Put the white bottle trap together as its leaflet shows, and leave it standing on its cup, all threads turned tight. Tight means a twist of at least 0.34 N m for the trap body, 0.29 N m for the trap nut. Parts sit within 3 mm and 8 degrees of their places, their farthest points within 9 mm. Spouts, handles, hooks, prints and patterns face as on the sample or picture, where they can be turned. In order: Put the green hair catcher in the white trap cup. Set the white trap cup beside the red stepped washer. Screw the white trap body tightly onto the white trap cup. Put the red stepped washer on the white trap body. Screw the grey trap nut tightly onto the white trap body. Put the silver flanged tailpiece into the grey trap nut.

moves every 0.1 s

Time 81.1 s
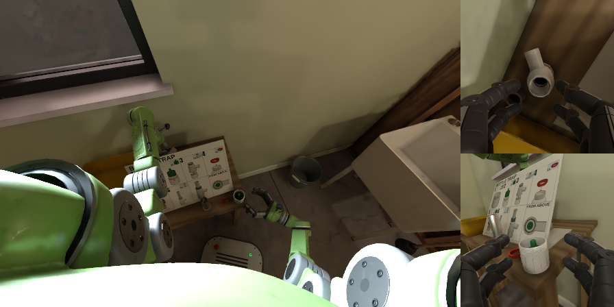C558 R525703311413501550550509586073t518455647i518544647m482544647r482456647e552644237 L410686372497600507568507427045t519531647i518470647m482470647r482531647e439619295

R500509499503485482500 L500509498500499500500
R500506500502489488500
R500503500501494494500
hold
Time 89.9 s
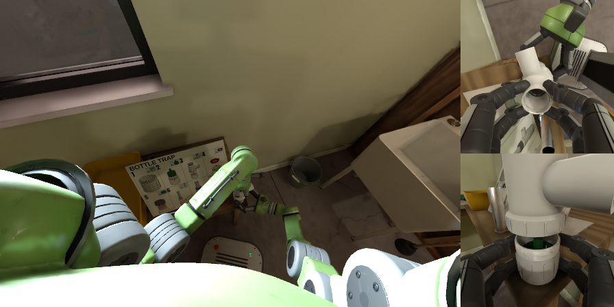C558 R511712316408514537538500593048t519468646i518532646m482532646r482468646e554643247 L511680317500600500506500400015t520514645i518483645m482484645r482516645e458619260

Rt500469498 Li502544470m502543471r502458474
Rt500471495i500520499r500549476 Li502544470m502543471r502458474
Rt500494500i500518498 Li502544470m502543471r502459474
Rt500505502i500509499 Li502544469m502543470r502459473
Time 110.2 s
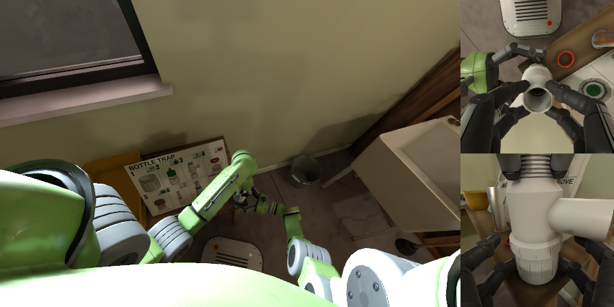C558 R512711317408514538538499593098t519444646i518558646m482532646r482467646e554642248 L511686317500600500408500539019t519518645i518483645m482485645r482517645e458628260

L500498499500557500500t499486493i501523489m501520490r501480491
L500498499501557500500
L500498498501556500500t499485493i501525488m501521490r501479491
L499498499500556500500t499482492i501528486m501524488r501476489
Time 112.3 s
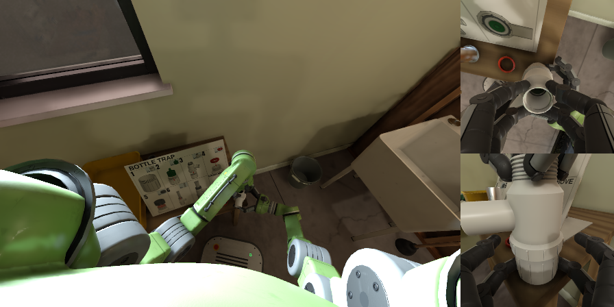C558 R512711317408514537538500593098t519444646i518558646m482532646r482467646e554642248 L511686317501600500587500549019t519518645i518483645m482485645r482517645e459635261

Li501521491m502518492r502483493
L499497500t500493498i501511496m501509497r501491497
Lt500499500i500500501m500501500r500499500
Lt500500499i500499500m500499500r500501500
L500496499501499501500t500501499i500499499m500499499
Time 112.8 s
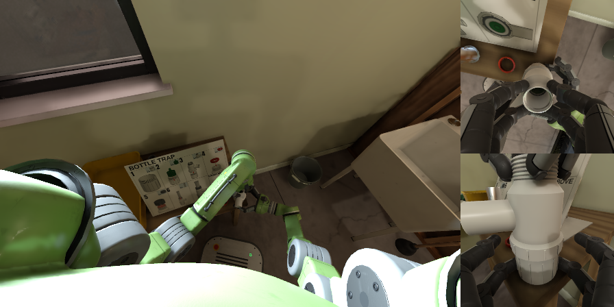C558 R512711317408514537538500593098t519444646i518558646m482532646r482468646e554642248 L511686317501600500587499549023t519520646i518481646m482483646r482519646e459635261

Lt500501499i500499499m500499499r500501499
L499497499500498500500t500502499i500499499m500499499r500502499
L499498499500486500500t499507501i500493500m500492500r500508500
L499499499500465500500t499509501i500491500m500489500r500510500
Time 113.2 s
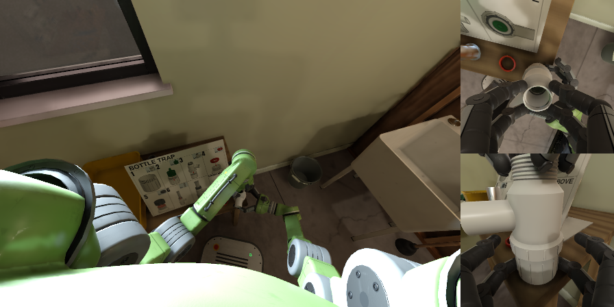C558 R512711317408514537538500593098t519444646i518558646m482532646r482468646e554642249 L511685317500600501583500556029t519523645i518478645m482479645r482523646e459634261

L499500499500450500500t499506501i500493501m500489501r500507501
L499500499500445500500t500502501m500495501r500503501
L499500499500444500500m500500501
L500500499500443500500
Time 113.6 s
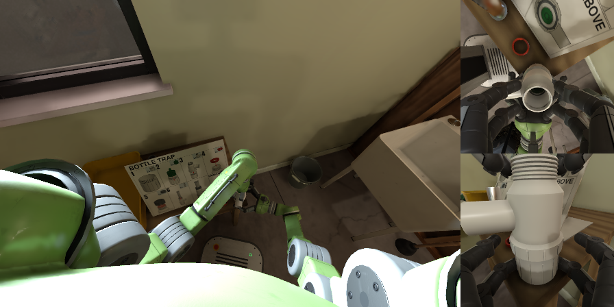C558 R512711317408514537538500593098t519444646i518558646m482532646r482468646e554642249 L511685317499600501522499598042t519529647i518471646m482470646r482530647e459631261

L500500499500443499500
L500500499500444499500
L499500499500444500500
L499500499500443500500
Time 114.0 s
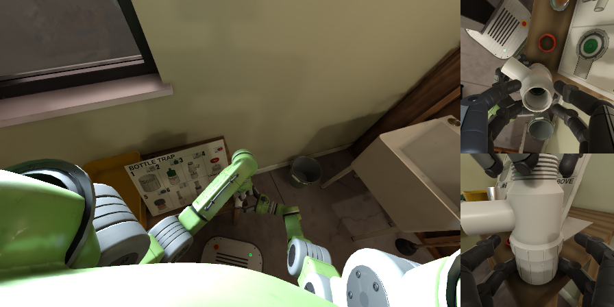C558 R512711317408514537538500593098t519444646i518558646m482532646r482468646e554642249 L511685317500600500443500582042t519529647i518471646m482471647r482529647e459628261

L499500499500443500500
L500499499500443500500
L500499499501444500500
L500500499501444499500
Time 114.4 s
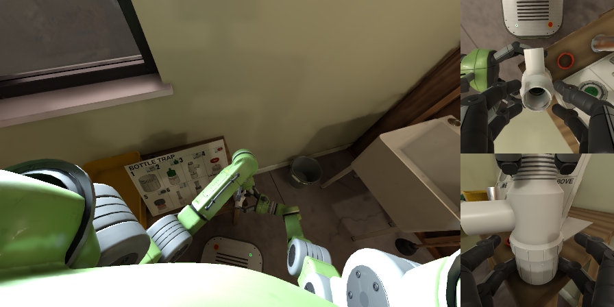C558 R512711317408514537538500593098t519444646i518558646m482532646r482468646e554642249 L511685317499600501401499514042t519529647i518471646m482471647r482529647e458625261

L499500499500444499500
L499499499500443499500
L499499499500444500500
L500500499500444500500
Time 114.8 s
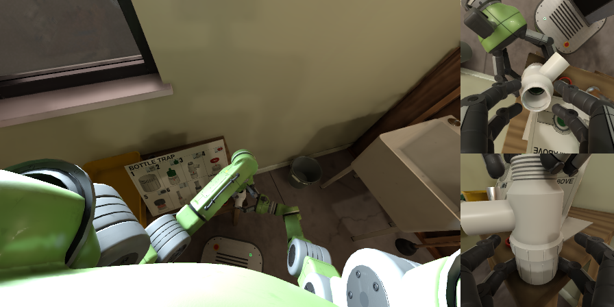C558 R512711317408514537538500593098t519444646i518558646m482532646r482468646e554642249 L511685317500600500422500438042t519529647i518471646m482471647r482529647e458621261

L500500499500443500500
L499500499501443500500
L499499500501444500500
L500500499500444499500
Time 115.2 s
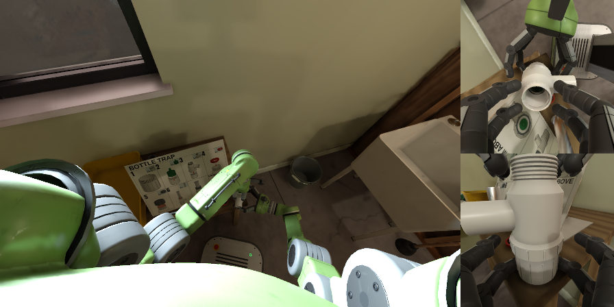C558 R512711317408514537538500593098t519444646i518558646m482532646r482468646e554642249 L511685317499600500492500400042t519529647i518471646m482471647r482529647e458618261

L500499499500443499500
L500499499501444500500
L499500499501456500500
L500500499500477500500
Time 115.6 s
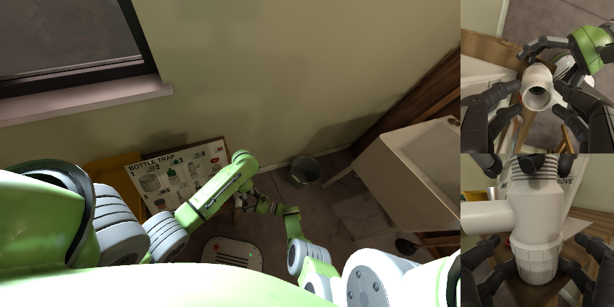C558 R512711317408514537538500593098t519444646i518558646m482532646r482468646e554642249 L511685317499600501563501422042t519529647i518471646m482471647r482529647e458615261

hold
hold
hold
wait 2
L499501500
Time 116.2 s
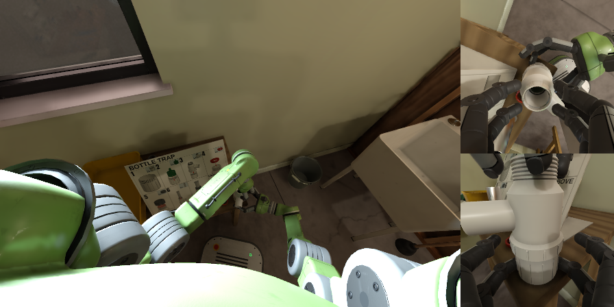C558 R512711317408514537538500593098t519444646i518558646m482532646r482468646e554642249 L511685317499600500567501426042t519529647i518471646m482471647r482529647e459614261

Le498519498
hold
hold
L500499499
Lt500497500i500502500m500503500r500497500
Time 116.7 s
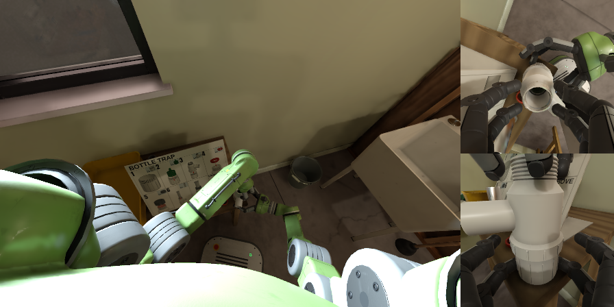C558 R512711317408514537538500593098t519444646i518558646m482532646r482468646e554642248 L511685317499600500567501426042t519529647i518471646m482471647r482529647e459617261

L500499498500501499500t500491500i500508500m500508500r500491500
Lt500488500i500512500m500512500r500488500
L499500499t500498500i500502500m500502500r500498500
L499500499500501500500t500490496i500514495m500514495r500486495
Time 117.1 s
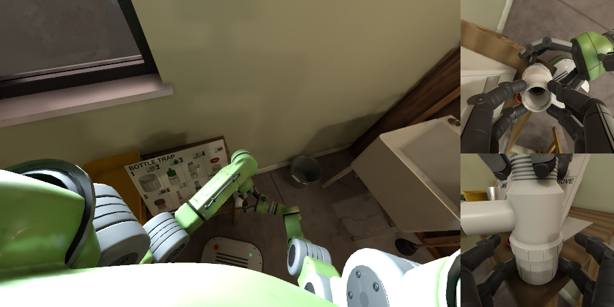C558 R512711317408514537538500593098t519444646i518558646m482532646r482468646e554642249 L511685317500600500566500425026t519520647i518478647m482479647r482521647e458617261

L499500498500504500500t500481491i500527488m500527488r500473488
L500500498500510500500t500480492i500528488m500527488r500473488
L500499499501526500500t499479491i500530486m500529486r500472486
L500498500501542500500t499479490i500532484m500530485r500471485
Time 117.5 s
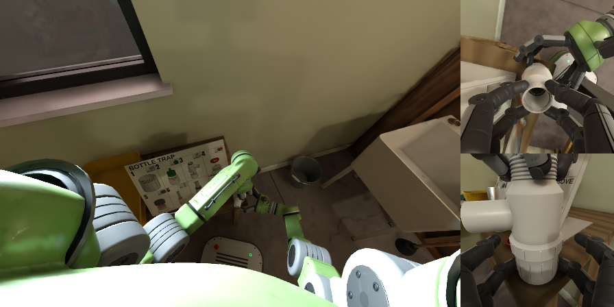C558 R512711317408514537538500593098t519444646i518558646m482532646r482467646e554642248 L511686316500600500552500414019t520517645i518482645m482484645r482516645e458618260

L500498499500550500500i500531484m500529485
L500498499500551500500i500530485m500528485
L500498499500551500500r500472485
L500498499500551500500t498480491m500527486r500473486
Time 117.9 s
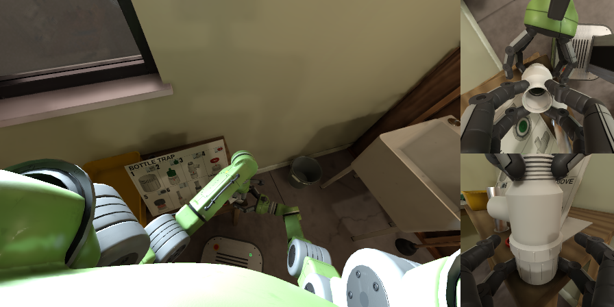C558 R512711317408514538538499593098t519444646i518558646m482532646r482467646e554642248 L511686317500600500473500404018t520516645i518482645m482485645r482516645e458620260

L500498499500551500500
L499498499500551500500
L499498499500551500500i500529486
L500498499500552500500
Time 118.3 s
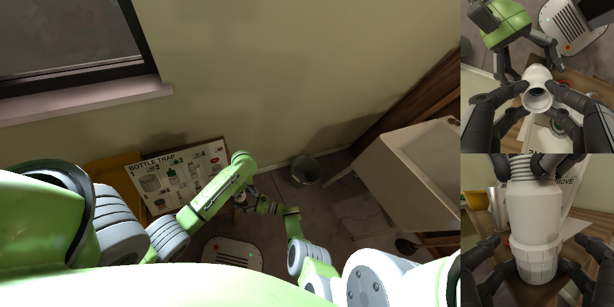C558 R512711317408514538538499593098t519444646i518558646m482532646r482467646e554642248 L511686317500600500415500447018t520516645i518482645m482485645r482516645e458622260

L500498499500552500500
L500498499500551500500t498479490i501531484m501528485r501471485
L499497499500551500500t498481491i501529486m501526487r501474487
L499497499500551500500
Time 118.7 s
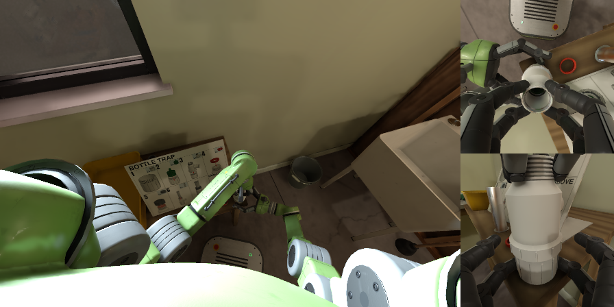C558 R512711317408514538538499593098t519444646i518558646m482531646r482467646e554642248 L511686317500600500402500518019t520517645i518482645m482485645r482516645e458625260

L500498499501551500500t498478489i501533483m501530484r501470484
L500498498501552500500t498474487i501537479m501534480r501466480
L500497498500552500500t498472484i501540475m501538476r501462476
L499497499500551500500t498475487i501536480m501534480r501466480
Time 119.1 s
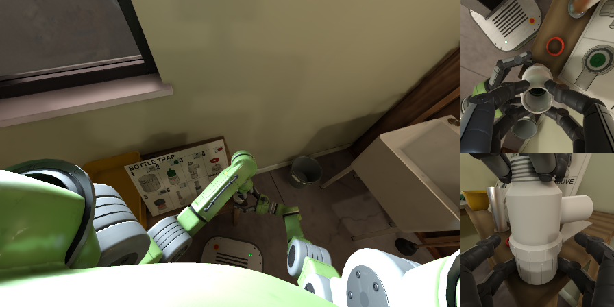C558 R512711317408514538538499593098t519444646i518558646m482531646r482467646e554642248 L511686317501600500440500580018t520516645i518483645m482485645r482516645e458627260

L499497499500551500500t498472485i501539477m501537477r501463477
L500497499500550501500t498473485i501539477m501537477r501463477
L500497499500547501500i501539477m501537477r501463477
L499497499500542500500i501538477m501537477r501463477
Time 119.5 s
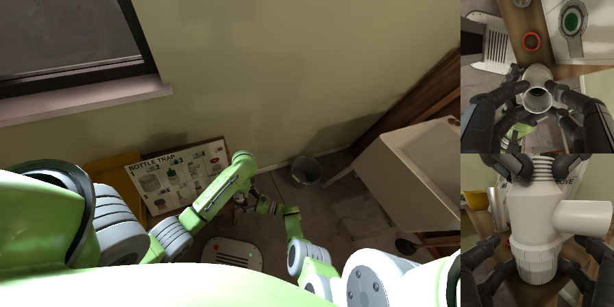C558 R512711317408514538538499593098t519444646i518558646m482531645r482467646e554642248 L511686316500600500506500600018t520516645i518483645m482485645r482516645e458630260

L499497499500536500500
L500497499500530500500i501538477m501536478r501463478
L500497499500525500500
L499498499501522500500
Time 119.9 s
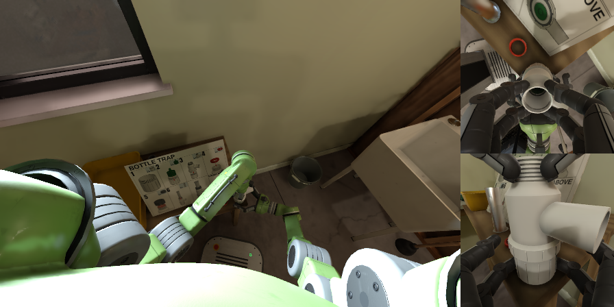C558 R512711317409514538539500592098t519444646i518558646m482529644r482466647e554642248 L511686316501600500545500589017t520516645i518482645m482485645r482515645e458631260

L499498499501519500500t498474486i501538477m501535478r501464478
L500497499500516500500i501538477m501535479r501464478
L500497500500510501500i501538477m501534479r501464478
Li501538477m501533479r501464478
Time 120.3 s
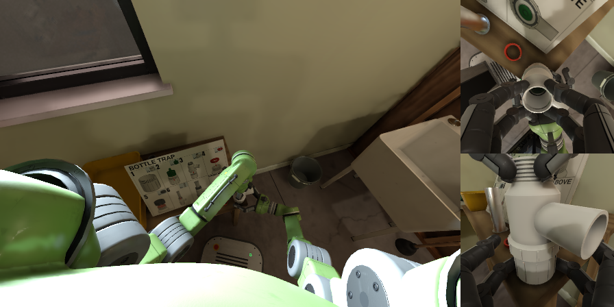C558 R512711317409513539539500592098t519444646i518558646m482529643r482465647e554642248 L511686316500600500559500581017t521516645i518482645m482486644r482515645e458632261

Li501538477m501533479r501464478
Lt496475487i501537478m502533480r501464479
L499497499501502500500i502537478m502533480r502465479
L499497499501508500500i502538478m502533480r502465479
L499498499501515500500i502538478m502533480r502465479
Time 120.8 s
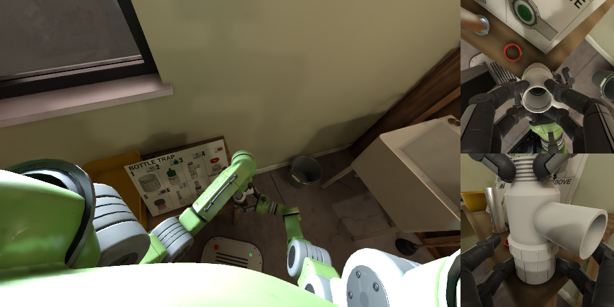C558 R512711317409513539539500592098t519444646i518558646m482529643r482465647e554642248 L511686316501600500560500580018t521516645i518482645m482486644r482515645e458632260

L500498500500517500500i502537478m502532480r502465479
L500497500500516500500i502537478m502532481r502465479
L500497499501511500500i502537478m502532481r502465479
Li502537478m502531481r502465479
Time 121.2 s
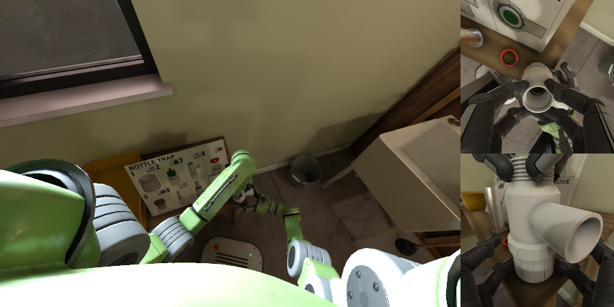C558 R512711317409513540540500592098t519444646i518558646m482527642r482463648e554642247 L511686316501600500575500566018t522516645i518482645m482488644r482515645e458632260

Lt496476487i502537479m502530482r502466480
Li502536480m502529483r502467481
Lt498481491i502528487m502522488r502475487
Lt498494498i501510497m501508497r501491497
